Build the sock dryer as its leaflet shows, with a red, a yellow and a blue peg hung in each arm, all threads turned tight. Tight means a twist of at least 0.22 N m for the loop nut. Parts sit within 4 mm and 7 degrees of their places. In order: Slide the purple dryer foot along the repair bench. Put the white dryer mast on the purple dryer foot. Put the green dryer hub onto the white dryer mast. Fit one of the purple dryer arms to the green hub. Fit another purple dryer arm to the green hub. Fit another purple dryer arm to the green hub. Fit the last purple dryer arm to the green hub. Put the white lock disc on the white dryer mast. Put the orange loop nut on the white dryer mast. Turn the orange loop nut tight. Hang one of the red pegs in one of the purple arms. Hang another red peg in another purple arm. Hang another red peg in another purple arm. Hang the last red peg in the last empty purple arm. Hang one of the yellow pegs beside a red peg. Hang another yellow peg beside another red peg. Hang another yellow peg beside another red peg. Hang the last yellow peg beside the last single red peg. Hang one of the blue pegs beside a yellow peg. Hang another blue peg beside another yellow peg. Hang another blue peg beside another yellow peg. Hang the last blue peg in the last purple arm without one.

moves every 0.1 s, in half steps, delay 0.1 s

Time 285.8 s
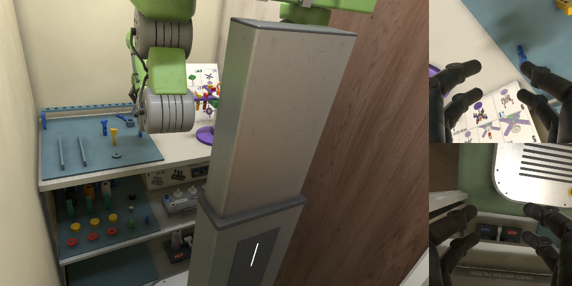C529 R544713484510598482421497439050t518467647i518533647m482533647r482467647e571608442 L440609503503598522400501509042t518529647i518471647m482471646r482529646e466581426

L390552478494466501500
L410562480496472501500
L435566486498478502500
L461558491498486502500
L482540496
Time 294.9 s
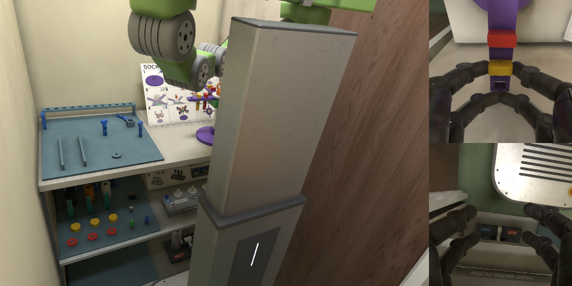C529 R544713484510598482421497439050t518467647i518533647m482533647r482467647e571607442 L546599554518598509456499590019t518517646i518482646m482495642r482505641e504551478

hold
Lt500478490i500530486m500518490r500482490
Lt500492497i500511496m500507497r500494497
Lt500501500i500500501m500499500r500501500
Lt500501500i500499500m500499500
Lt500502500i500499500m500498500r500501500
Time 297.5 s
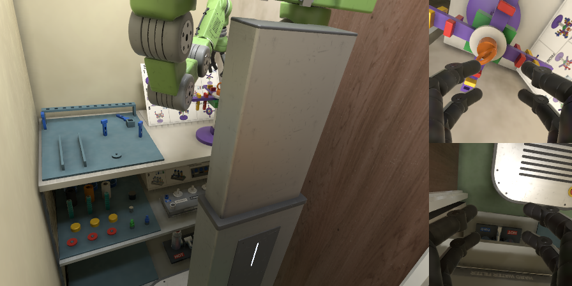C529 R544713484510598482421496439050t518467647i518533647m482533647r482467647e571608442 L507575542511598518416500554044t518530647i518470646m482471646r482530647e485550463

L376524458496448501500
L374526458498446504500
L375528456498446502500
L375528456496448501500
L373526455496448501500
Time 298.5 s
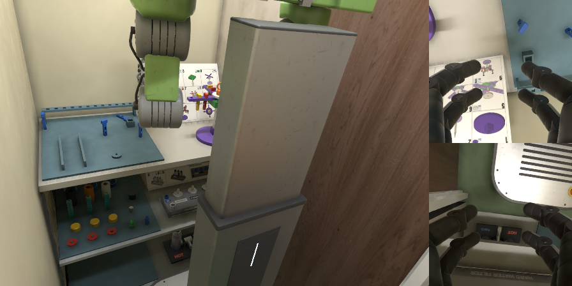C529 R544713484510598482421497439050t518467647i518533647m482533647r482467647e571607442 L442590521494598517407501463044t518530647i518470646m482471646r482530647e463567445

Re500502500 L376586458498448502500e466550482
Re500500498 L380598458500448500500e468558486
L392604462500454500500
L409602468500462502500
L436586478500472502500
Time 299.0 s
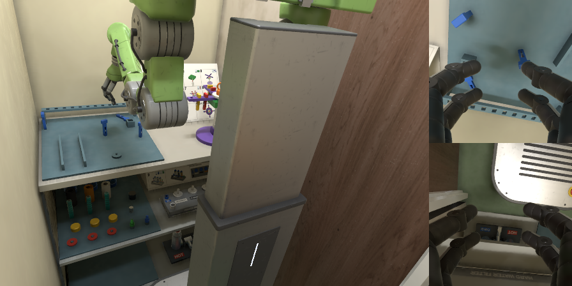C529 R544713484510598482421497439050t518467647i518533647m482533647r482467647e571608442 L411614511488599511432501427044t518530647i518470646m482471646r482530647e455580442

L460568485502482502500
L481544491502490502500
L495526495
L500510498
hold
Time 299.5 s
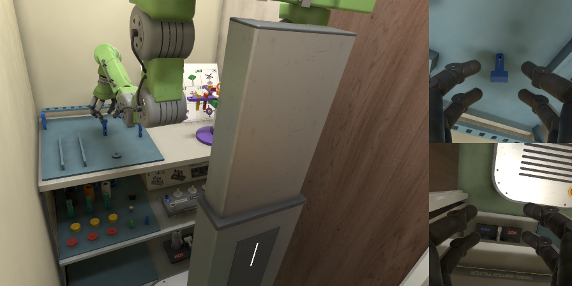C529 R544713484510598482421497439050t518467647i518533647m482533647r482467647e571608442 L403628509486599510441500419044t518530647i518470646m482471646r482530647e454585440

hold
hold
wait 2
L504498501
hold
hold
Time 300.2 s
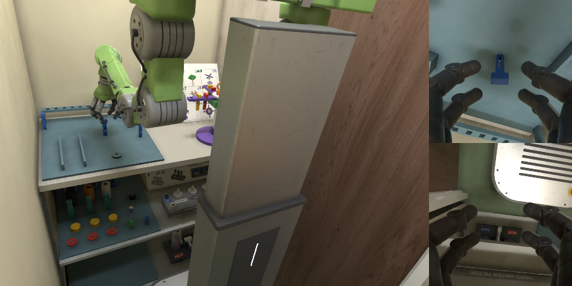C529 R544713484510598482421497439050t518467647i518533647m482533647r482467647e571608442 L404628509486598510441500419044t518530647i518470646m482471646r482530647e454585440

hold
L500518498
L500538498500498500500
L500538498
L500524498
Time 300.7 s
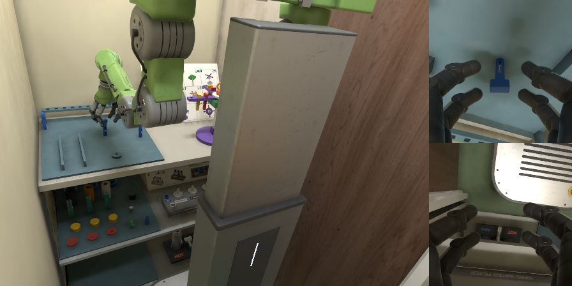C529 R544713484510598482421497439050t518467647i518533647m482533647r482467647e571608442 L404634509486599510442500419044t518530647i518470646m482471646r482530647e454587440

L502512498
L502504496
hold
hold
Lm500509500r500491500
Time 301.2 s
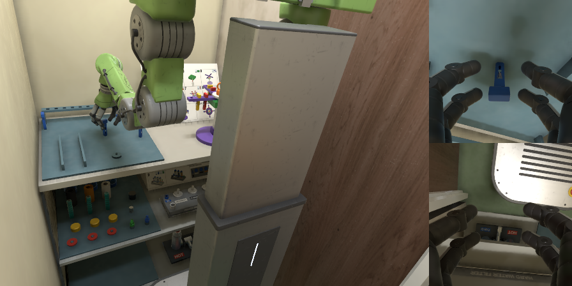C529 R544713484510598482421497439050t518467647i518533647m482533647r482467647e571608442 L404635509486599510442500419044t518530647i518470646m482471646r482530647e455588440

Lm500507502r500493502
Lm500507502r500493501
Lm500508501r500491500
Lm500510499r500490499
Lm500510498r500490499
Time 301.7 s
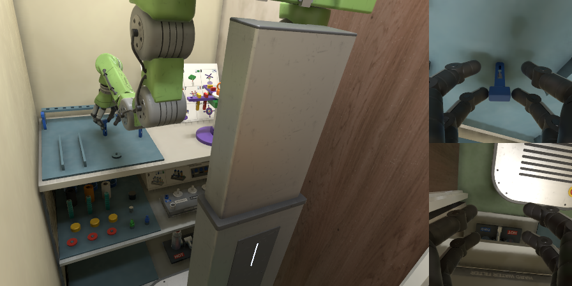C529 R544713484510598482421497439050t518467647i518533647m482533647r482467647e571608442 L404636509486599510442500419044t518530647i518470646m482480648r482520648e455588440

Lm500512498r500490499
Lr500489498
Lr500488497
Lm500511497
hold
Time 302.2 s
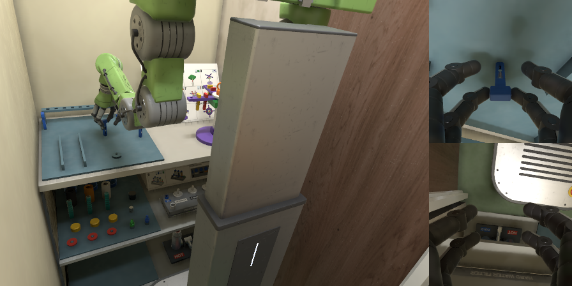C529 R544713484510598482421497439050t518467647i518533647m482533647r482467647e571608442 L404635509486598510442500419044t518530647i518470646m482481649r482519649e455588440

Lr500489497
hold
L502492500
L504480502
L513458510500506500500
L526438519500514500500
L546416536500524500500
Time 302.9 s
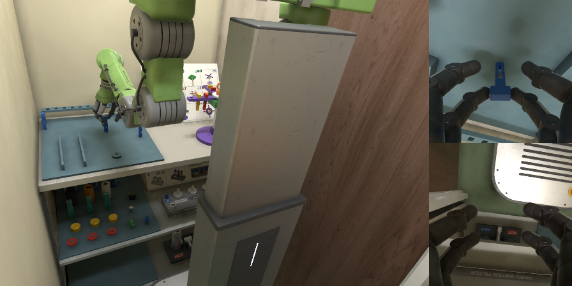C529 R544713484510598482421497439050t518467647i518533647m482533647r482467647e571608442 L406628511487598511438500421044t518530647i518470646m482481649r482519649e455585441

L564400551500534500500
L583388561500542500500
L594386567500548500500
L602388568500550500500
L605396564500550500500
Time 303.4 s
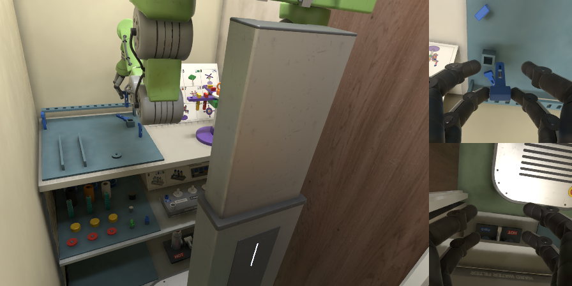C529 R544713484510598482421497439050t518467647i518533647m482533647r482467647e571608442 L428600527491598515413499450044t518530647i518470646m482481649r482519649e459570452

L607412558500550498500
L608432552500550498500
L609454548502550498500
L613468547502550498500
L614478541502550498500
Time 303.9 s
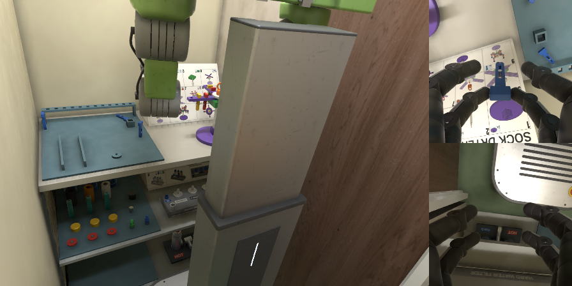C529 R544713484510598482421497439050t518467647i518533647m482533647r482467647e571608442 L457584542499598518400500493044t518530647i518470646m482481649r482519649e467557462

L616482537502550498500
L619484533502550498500
L621484530502550498500e545474530
L624484524502550498500e549470527
Re500502500 L626484520502550498500
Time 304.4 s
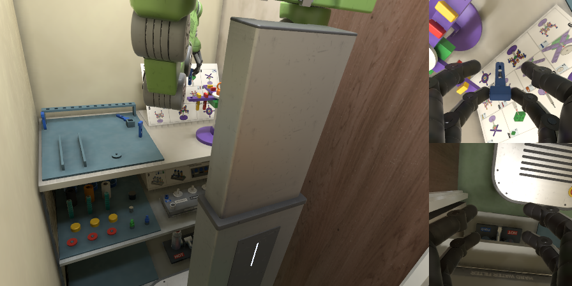C529 R544713484510598482421497439050t518467647i518533647m482533647r482467647e571607442 L485580550506598517406500534044t518530647i518470646m482481649r482519649e477552469

L629484517502550498500
L631484515502550498500
L632482511502550498500
L632486507502548498500
L625490502502544498500
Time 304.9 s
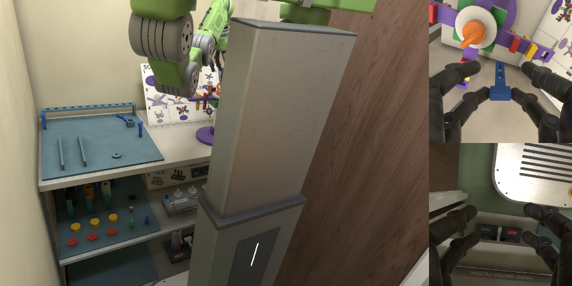C529 R544713484510598482421497439050t518467647i518533647m482533647r482467647e571608442 L524576554514598511434501575044t518530647i518470646m482481649r482519649e495541477

L613498498502540498500
L587514497502532498500
L561528498502522498500
L531530498502512498500
L510520497
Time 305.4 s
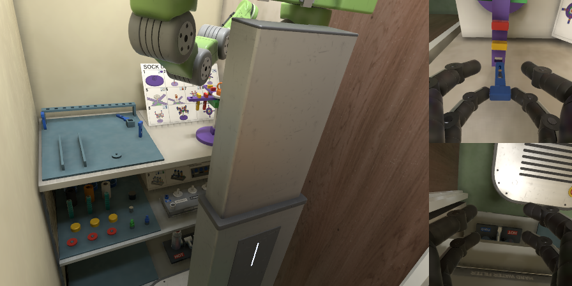C529 R544713484510598482421497439050t518467647i518533647m482533647r482467647e571608442 L545580554516598508455501589044t518530647i518470646m482481649r482519649e504537480

L500510498
hold
L499500496500500498500
hold
hold
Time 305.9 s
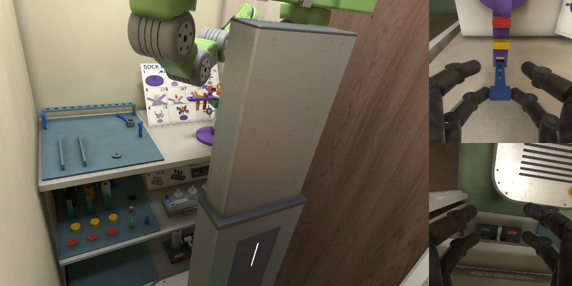C529 R544713484510598482421497439050t518467647i518533647m482533647r482467647e571608442 L545582554518598508456501590044t518530647i518470646m482481649r482519649e505539480

hold
hold
L497498496
L495498495
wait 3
L498508498503498494500
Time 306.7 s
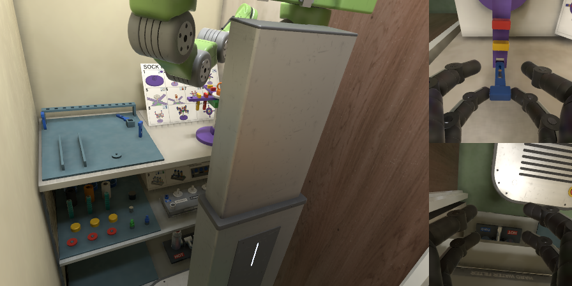C529 R544713484510598482421497439050t518467647i518533647m482533647r482467647e571608442 L545582554518598508456501590044t518530647i518470646m482481649r482519649e504539480

L496516498503498490500
L497520496503498492500
L499516496502500496500e495514495
L501516496e498508498
L501514496e498508500
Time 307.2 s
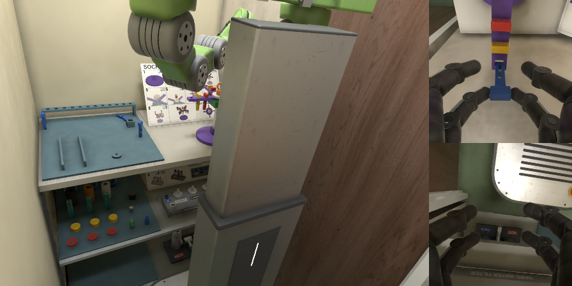C529 R544713484510598482421497439050t518467647i518533647m482533647r482467647e571607442 L544586554522597510455501589044t518530647i518470646m482481649r482519649e503545478

L501512496e500508500
hold
L499498496
hold
L499500496
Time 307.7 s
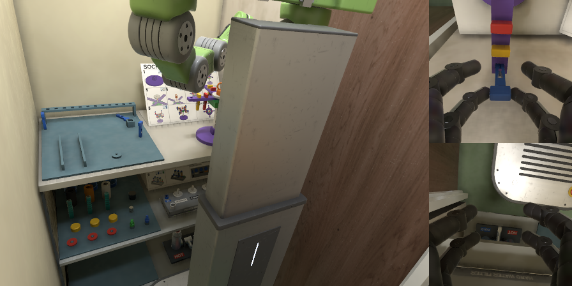C529 R544713484510598482421497439050t518467647i518533647m482533647r482467647e571608442 L545588554522597510455501589044t518530647i518470646m482481649r482519649e502546478

L499514496
L501532496
L501546496
L501548496
L499542496
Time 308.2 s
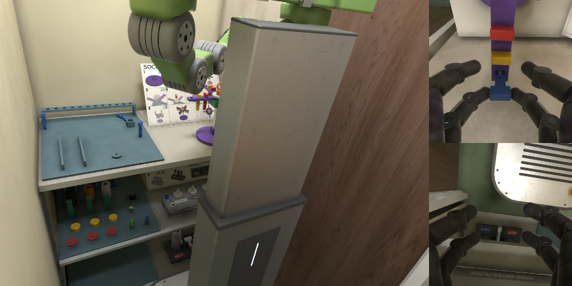C529 R544713484510598482421497439050t518467647i518533647m482533647r482467647e571608442 L545595554522597510455501589044t518530647i518470646m482481649r482519649e502551477

L501524496
L499510496
hold
hold
hold
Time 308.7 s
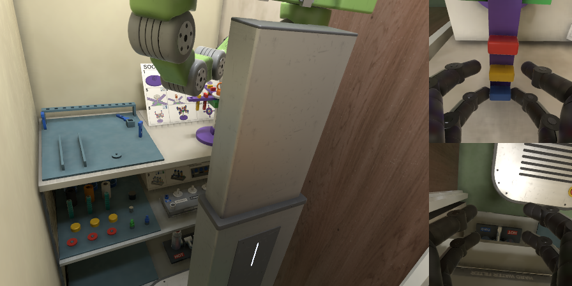C529 R544713484510598482421497439050t518467647i518533647m482533647r482467647e571608442 L545600554522597510455501589044t518530647i518470646m482481649r482519649e502553477

Lm500506499r500494499
L498496498m500501500r500499500
L498482498t500501500i500499500m500499500r500501500
L499466496t500502500i500498500m500499499r500502499
L499450496t500503500i500497500m500498499r500502499
L501446496t500504500i500496500m500497499r500503499
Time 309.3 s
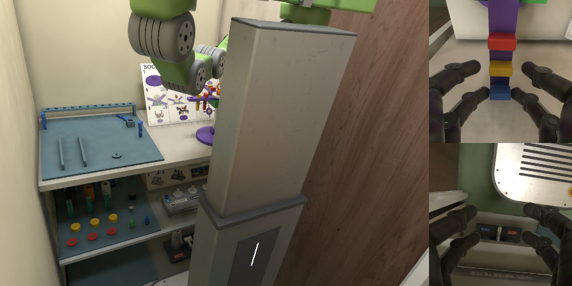C529 R544713484510598482421497439050t518467647i518533647m482533647r482467647e571608442 L545596554522597510455501589046t518531647i518469646m482480649r482521649e502550477

L500454498m500496500r500504500
L501472496t500501500i500499500m500495499r500505499
L498486498t500498500i500501500m500492498r500508498
Lt500497500i500503500m500493498
L499498496t500496500i500503500
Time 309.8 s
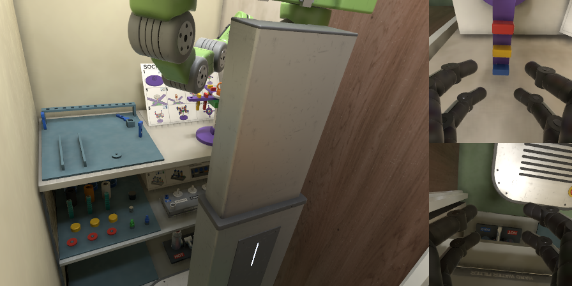C529 R544713484510598482421497439050t518467647i518533647m482533647r482467647e571608442 L545588554522597510455501589050t518533647i518467646m482473647r482527647e503546478

Lr500502500
hold
L496496498t500498500i500502500m500503500r500497500
L487492494500494500500t500497499i500504499m500505499r500495499
L473484490500488498500t500489498i500515497m500516496r500484496
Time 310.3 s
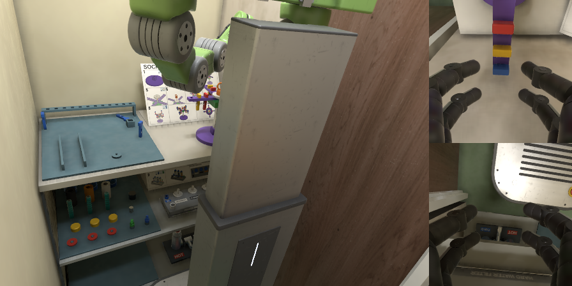C529 R544713484510598482421497439050t518467647i518533647m482533647r482467647e571608442 L544587554522597510454501589044t518529647i518470646m482470647r482529647e502547478

L447472485500478498500t500499500i500501500m500501500r500499500
L422460480498468498500t500493499i500510498m500510498r500490498
Re502500500 L396458475496458498500t500504501i500495502m500494502r500507502e451504474
L379464472496450498500r500505501
L371480469496446498500
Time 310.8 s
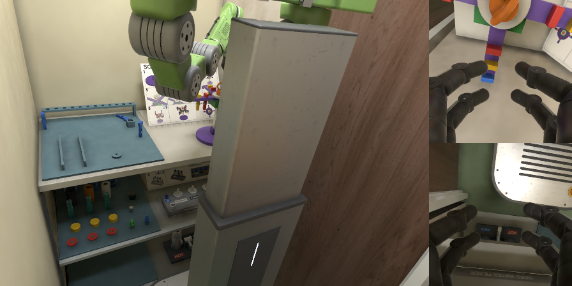C529 R544713484510598482421496439050t518467647i518533647m482533647r482467647e571608442 L526579550521596516432503573030t518524646i518478646m482478646r482522646e491551471

L369500469496446498500
L371518469496446498500
L369530469498444498500m500499500
L369534469498444498500
L369536469498444498500
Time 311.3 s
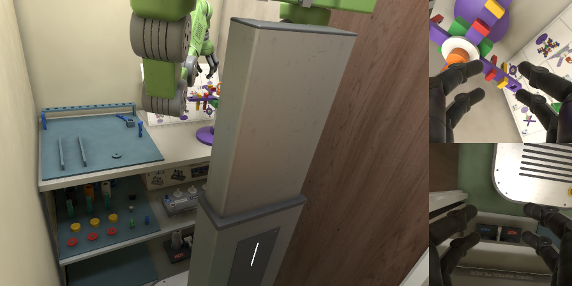C529 R544713484510598482421496439050t518467647i518533647m482533647r482467647e571608442 L492582543515596524405506532037t518527646i518474647m482473647r482527646e477562460

L369536471498446498500
L369538471498446498500
L369536469500444498500
L371536469500444498500e463530471
L371534469502444498500e465522473
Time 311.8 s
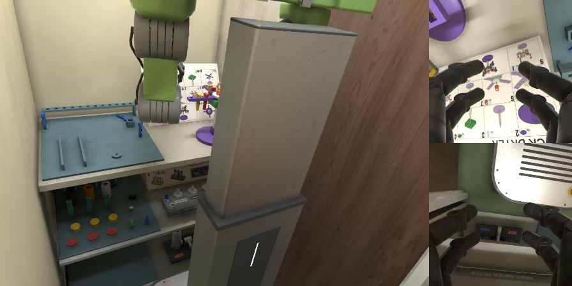C529 R544713484510598482421497439050t518467647i518533647m482533647r482467647e571608442 L457591536505596529402510483037t518527646i518474647m482473647r482527646e466572452

Re500500500 L371536469502444498500e464526481
L373536469502446500500
L372534473502446500500
L373534471502446500500
L373534471502444500500
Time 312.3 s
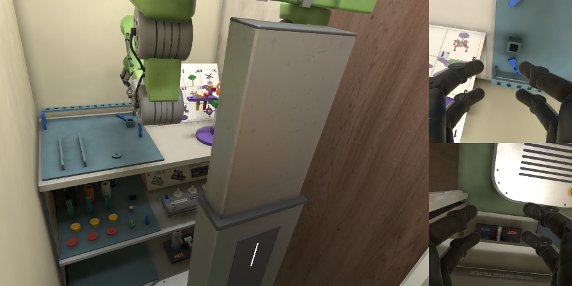C529 R544713484510598482421497439050t518467647i518533647m482533647r482467647e571608442 L423601529492595530422513439037t518527646i518474647m482473647r482527646e456578448

L373534471504444501500
L373534471504446501500
L373534471504446501500
L375534472504446502500
L373534471504444502500
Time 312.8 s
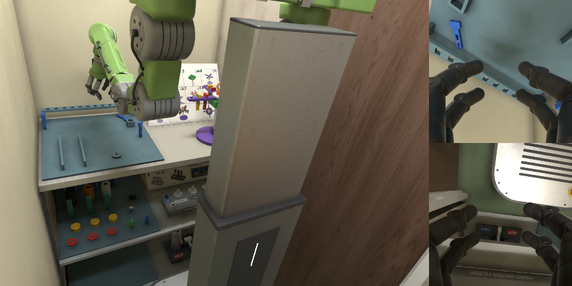C529 R544713484510598482421497439050t518467647i518533647m482533647r482467647e571608442 L392609522481595526456515411037t518527646i518474647m482473647r482527646e446580449

L372532473504444502500
L372532473503446504500
L376532474503446504500
L388528475503450504500
L404524480503458504500
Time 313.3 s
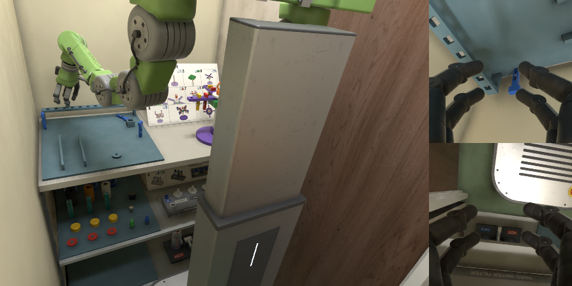C529 R544713484510598482421497439050t518467647i518533647m482533647r482467647e571608441 L355620515469594514509517402037t518527646i518474647m482473647r482527646e428573454

L431526485503470504500
L457526490503480504500
L482524496
L496516499
L502510500
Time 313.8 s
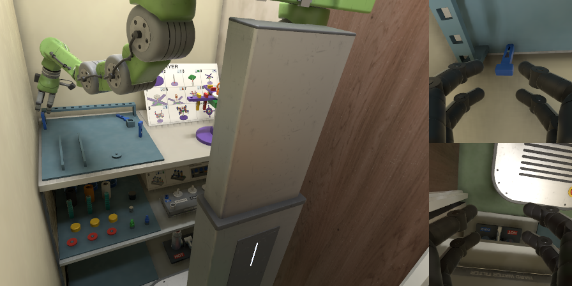C529 R543713484510598482421497439050t518467647i518533647m482533647r482467647e571608441 L341626512465593509528520406037t518527646i518474647m482473647r482527646e422569455

L504502501500500500500
hold
L502496500
hold
L502498500
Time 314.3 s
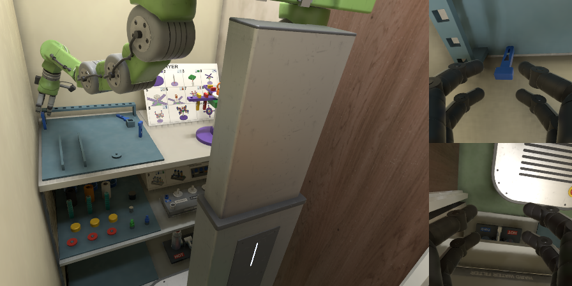C529 R544713484510598482421497439050t518467647i518533647m482533647r482467647e571608441 L341628512465593509528520406037t518527646i518474647m482473647r482527646e422568456

L504510499
L504524501
L504532499
L502532500
L502526498
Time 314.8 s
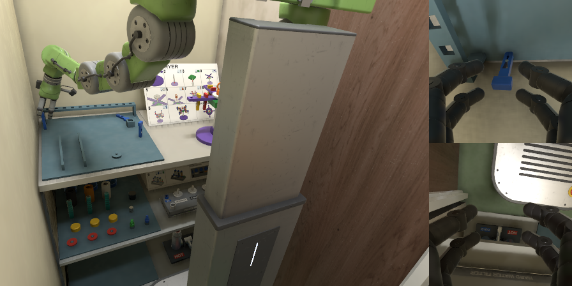C529 R544713484510598482421497439050t518467647i518533647m482533647r482467647e571608441 L341634512465593509528519406037t518527646i518474647m482473647r482527646e421569456

L502514498
L502506498
hold
hold
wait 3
L506496499
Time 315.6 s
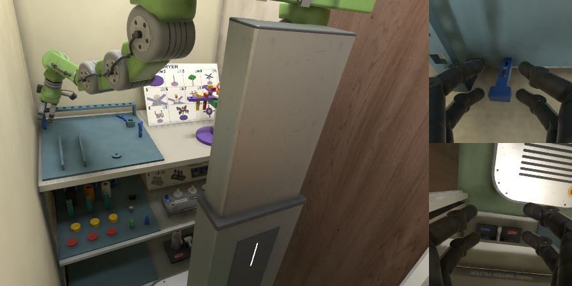C529 R544713484510598482421497439050t518467647i518533647m482533647r482467647e571608441 L341637512465593509528520406037t518527646i518474647m482473647r482527646e421569456

L508496499
hold
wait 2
Lt500497500i500504500m500504500r500496500
Lt500491500i500510500m500509500r500491500
Lt500489500i500512500m500512500r500488500
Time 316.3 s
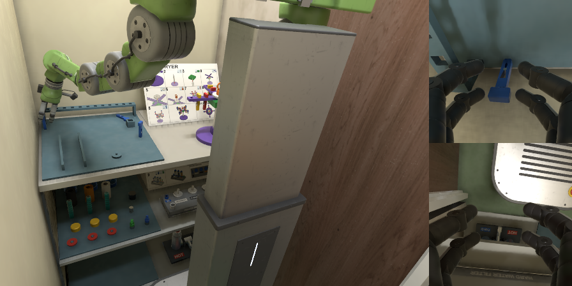C529 R544713484510598482421497439050t518467647i518533647m482533647r482467647e571608441 L342636512465593509528520406031t518524646i518477647m482476647r482524646e422570456

Lt500489500i500513500m500512500r500488500
Lt500500499i500502499m500502499r500498499
Lt500496497i500510495m500513494r500488494
Lt500487493i500521488m500526487r500474487
Lt500477488i500532480m500537478r500462478
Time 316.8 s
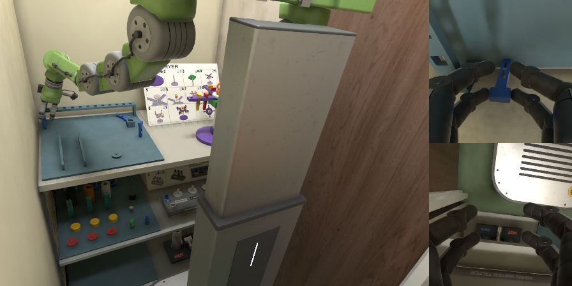C529 R544713484510598482421497439050t518467647i518533647m482533647r482467647e571608441 L342636512465593509528520406004t518512643i518493643m482482646r482519646e422570456

Lt500482490i500525484r500463479
Lt500490495i500514492m500530485r500468484
Lt500497498i500504498m500521492r500477490
Lt500504501i500495502m500511496r500486495
Lt500511503i500485505m500501500r500497499
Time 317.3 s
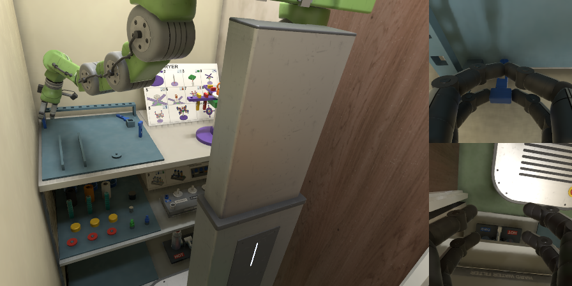C529 R544713484510598482421497439050t518467647i518533647m482533647r482467647e571608441 L342636512465593509528520406000t518510642i518497640m482482645r482519646e422570456

Li500486505
Lt500501501i500498501m500511497r500487496
Lt500486494i500519490m500526488r500473487
Lt500477488i500532481m500537480r500462479
Lt500481490i500525484
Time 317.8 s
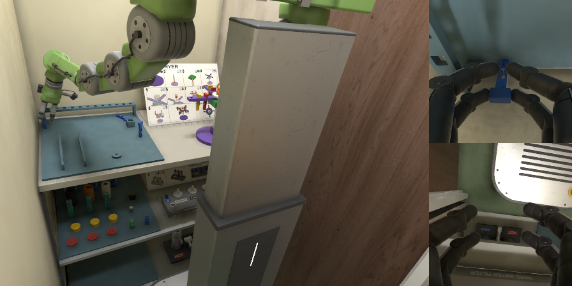C529 R544713484510598482421497439050t518467647i518533647m482533647r482467647e571608441 L342636512465593509528520406000t518509641i518498639m482482645r482519645e422570456

Lt500491496i500512494m500531485r500469485
Lt500498499i500503499m500521491r500477490
Lt500505502i500494503m500512496r500487495
Lt500512504i500485506m500502500r500497499
Li500485506m500501500r500498500
Lt500501500i500498501m500511496r500488496
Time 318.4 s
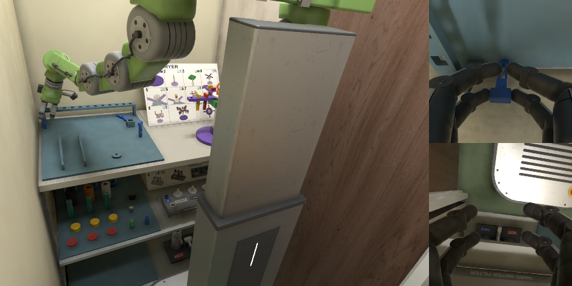C529 R544713484510598482421497439050t518467647i518533647m482533647r482467647e571608441 L342636512465593509528520406015t518518645i518487644m482481646r482520646e422570456

Lt500485493i500519490m500526488r500473488
Lt500476488i500532481m500537480r500462479
Li500526484
Lt500491496i500512494m500530485r500468484
Lt500498499i500503499m500521491r500477490
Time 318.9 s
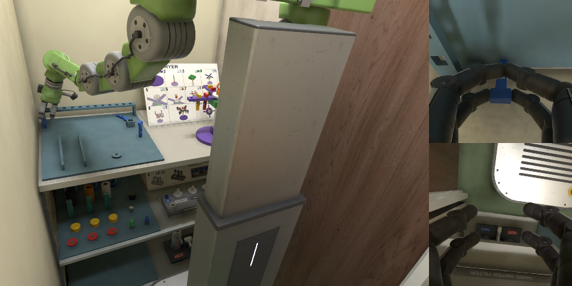C529 R544713484510598482421497439050t518467647i518533647m482533647r482467647e571608441 L342636512465593509528520406000t518509641i518498639m482483645r482519646e422570456

Lt500505502i500494503m500512496r500487495
Lt500512504i500485506m500502500r500497499
Lt500511504i500485506m500501500r500498499
Lt500501501i500498501m500511496r500488496
Lt500485494i500519490m500526488r500473488
Lt500475488i500532481m500537479r500462479
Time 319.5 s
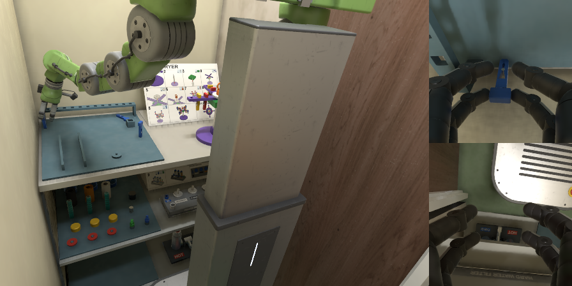C529 R544713484510598482421497439050t518467647i518533647m482533647r482467647e571608441 L342636512465593509528520406008t518514643i518491642m482482645r482519646e422570456

Lt500481490i500525485m500536480r500463480
Lt500491496i500512494m500530485r500469484
Lt500498499i500503499m500521491r500478490
Lt500505502i500493504m500512496r500487496
Lt500512504i500484506m500502500r500497499
Li500485506m500501500r500498500
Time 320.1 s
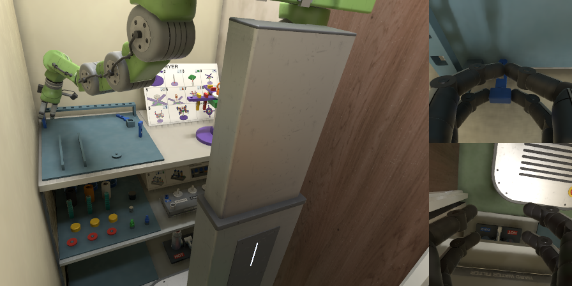C529 R544713484510598482421497439050t518467647i518533647m482533647r482467647e571608441 L342636512465593509528520406004t518513643i518493642m482482646r482519646e422570456

Lt500501500i500498501m500511496r500488496
Lt500485494i500519491m500527488r500473488
Lt500476488i500532481m500537479r500463479
Lt500481491i500526484m500536480
Lt500489494i500516490m500534481r500465480
